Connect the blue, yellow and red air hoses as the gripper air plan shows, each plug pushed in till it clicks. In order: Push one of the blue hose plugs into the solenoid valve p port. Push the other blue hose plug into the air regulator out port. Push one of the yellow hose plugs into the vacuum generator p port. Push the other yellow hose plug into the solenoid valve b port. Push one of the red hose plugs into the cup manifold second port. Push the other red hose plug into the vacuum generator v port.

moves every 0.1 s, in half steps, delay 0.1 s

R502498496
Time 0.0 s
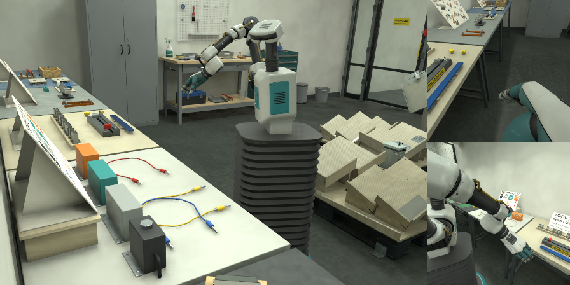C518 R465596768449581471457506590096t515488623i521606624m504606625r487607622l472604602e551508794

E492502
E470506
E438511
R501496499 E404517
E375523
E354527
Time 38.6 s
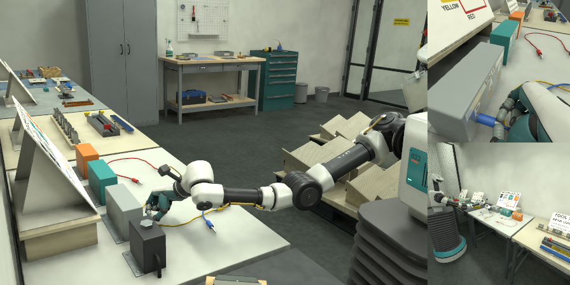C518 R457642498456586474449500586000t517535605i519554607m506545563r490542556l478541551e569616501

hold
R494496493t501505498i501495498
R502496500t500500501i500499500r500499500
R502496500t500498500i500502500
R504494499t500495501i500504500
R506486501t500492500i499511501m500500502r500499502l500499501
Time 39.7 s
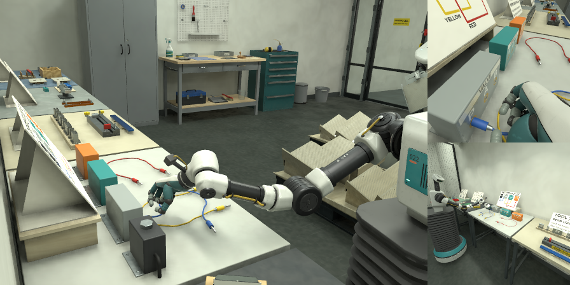C518 R460634500457585470444500583013t517527606i517567608m506543571r490540562l479539556e571621503

R526476515500460502500l500500502
R525484513498460502500r500500502
R525490513498460502500l500500502
R525492513498460502500m500500501
R525492511498460502500
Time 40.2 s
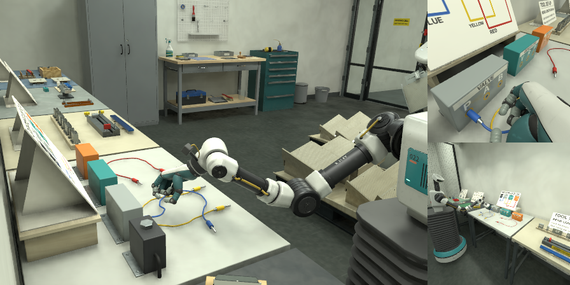C518 R466631504467584458420499561011t518529606i517566608m506543574r490540566l478539559e573628513

R525494511498460502500
R526494509498460502500
R529496511498460500500
R531496510498460500500
R533498512500460500500
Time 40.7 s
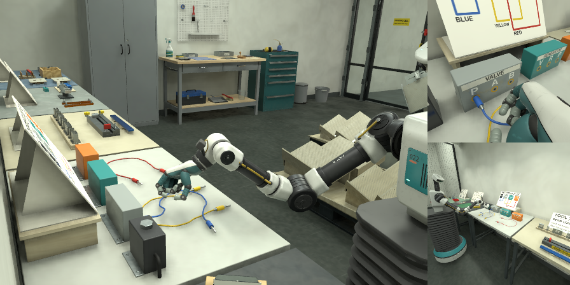C518 R472630506482583448405498531011t518529606i517566608m506543574r490540566l478539560e575631527

R535498511500460500500
R537496511500460500500
R540498514500460500500
R542500516500460500500
R544504518502460500500
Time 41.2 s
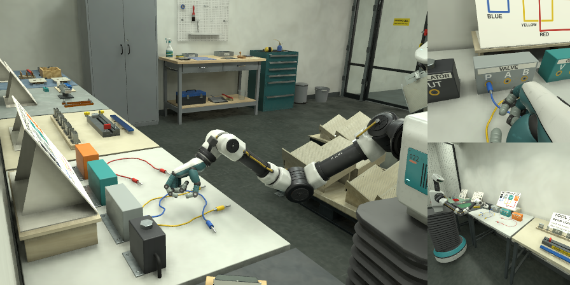C518 R481631509499584445400498499011t518529606i517566608m506543574r490540566l478539560e577630541

R544504518502462498500
R545506520504462499500
R544510518504462499500
R543514512504466499500
R538516505502472500500
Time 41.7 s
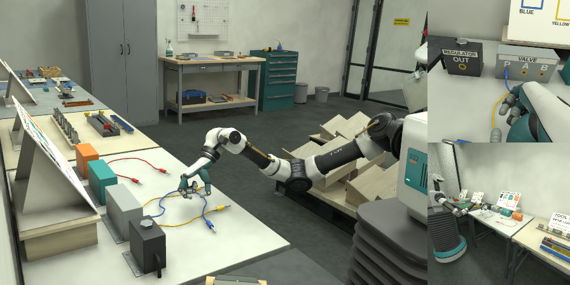C518 R492633514517585450406499467011t518529606i517566608m506543574r490540566l478539560e580627554

R530518498502480500500
R519516494
R511508494500496500500
hold
hold
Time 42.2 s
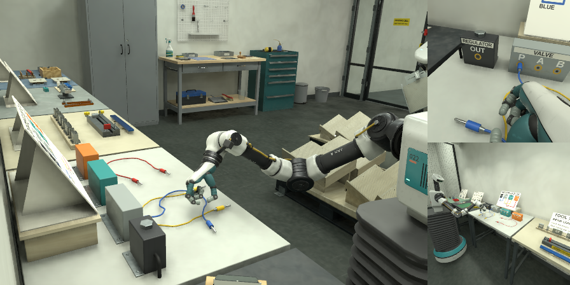C518 R497637513522586453410500456011t518529606i517566608m506543574r490540566l478539560e582627557

hold
R506504491
R510514480
R516526466502502500500
R518534460502504500500
R519536462
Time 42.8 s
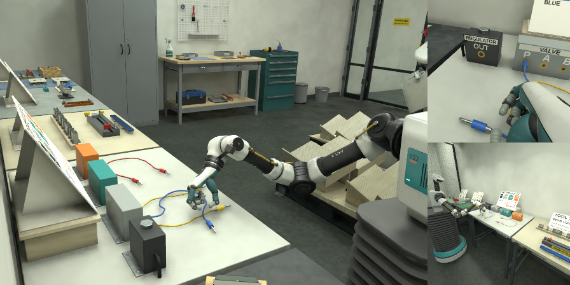C518 R499641509522586454410500457011t518529606i517566608m506543574r490540566l478539560e583630555

R516534470500502500500
R510528480
R507526486
R505518493
R504512497
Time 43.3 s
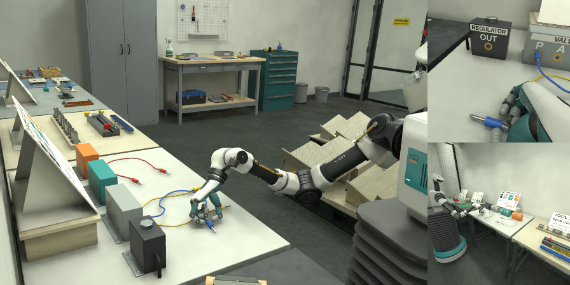C518 R501649504522586453409500458011t518529606i517566608m506543574r490540566l478539560e587636550

hold
hold
hold
Rl501500500
hold
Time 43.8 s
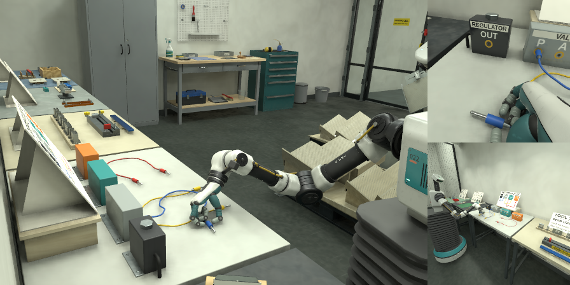C518 R501651504522586453409500458011t518529606i517566608m506543574r490540566l478539560e588637550

Rt500505500i501495500
R504498499
R504500499i501495500
Ri500495500
Ri500495500
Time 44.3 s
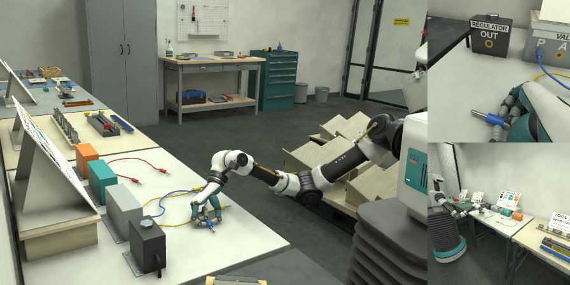C518 R502651504522586454409500458004t518533606i518561608m506543574r490540566l479539560e588637550

Rt500498499i500498499
Rt500503498i501496498m500500498r500500498l500500498
Rt500506497i501493496m500500497r500500497l500500497
Rm500500497
Rm500500497r500500497l501500497
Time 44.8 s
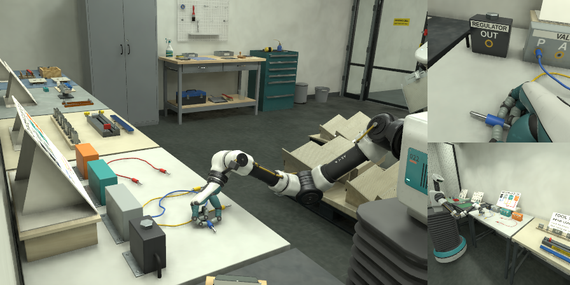C518 R502651504522586454409500458002t518533606i518558607m506543572r490540564l479539558e588637550

R502498498t500506498m500500497r500500497
Rm500500497l501501498
Rm500500497r500500497l500500498
hold
Rm500500497r500501497l500500498
hold
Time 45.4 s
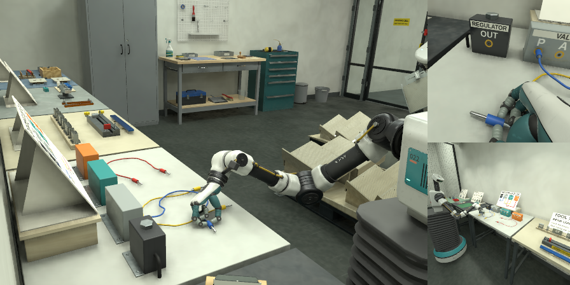C518 R502651504522586454409500458002t518534606i518558607m506543567r490540559l479539554e588637550

Rm500500497r500501498l500501498
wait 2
Rm500501499r499501499l500501499
hold
R502490500t501511494i502489494m500501500l500501500
R502478500t502518490i504483490r500501500
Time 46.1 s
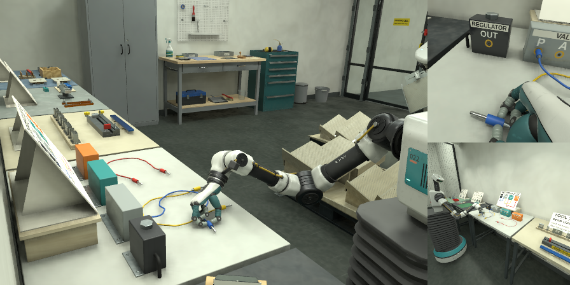C518 R502651504522586453409500458002t518534606i518558607m506544563r490542557l478541551e588637550

R501460494500506498500t502519489i504482488
R497444484499514496500i504481488
R493440475498524492500t502519489m500501499r500501499
R487446468500532490500
R487460464500538488500
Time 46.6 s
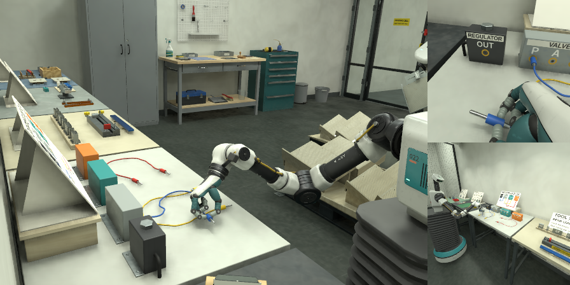C518 R500642502520585451406503466002t518534606i519558608m506545563r490543557l478541551e585636547

R487468464499538486500
R487472466497538486500
R485474466497538486500
R487478466497540486500
R487480466497538486500
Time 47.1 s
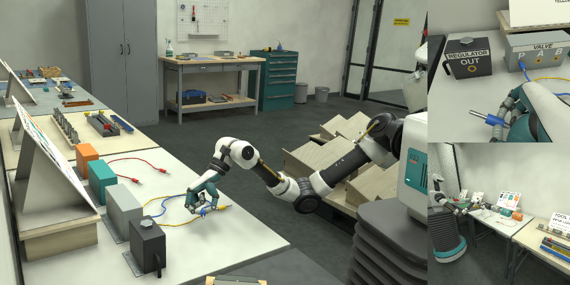C518 R496635493513582444401513496002t517534606i519558608m506545563r490543556l478541551e582636532

R487482468497538486500
R486484470497538486500t502517490i503483489l500500499
R486486472495538487500t502513493i503487492m500500499l500501499
R487488474495538487500t501509496i501491495r500501499
R489492476495538485500r500500499
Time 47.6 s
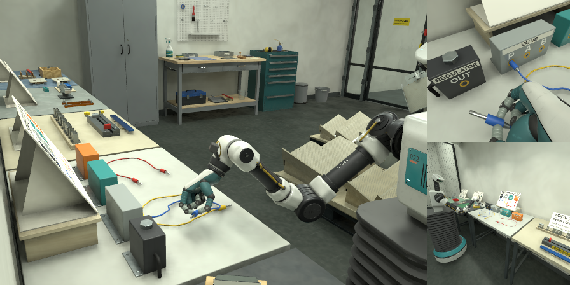C518 R492632486504579439407525527002t518534606i518558608m506545562r490543556l478542551e579634516

R491496477495538485500
R494500479495538485500t501509495i502490494m500500501
R496504480495538485500
R498508482495538485500t501510495
R503514483495538487500t501511495i502489494
